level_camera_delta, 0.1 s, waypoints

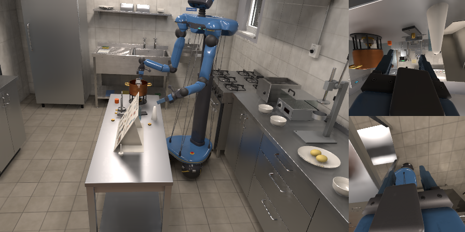R -296 879 2687, -8 100 -1, -13 0 99, 66. L -62 837 2062, -88 47 7, -20 -22 -96, 70. Base. Camera 962, 3 42 91, 100 -7 0

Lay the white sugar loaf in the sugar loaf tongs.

R500500499501501501500 L536530460515469523500 B500500500
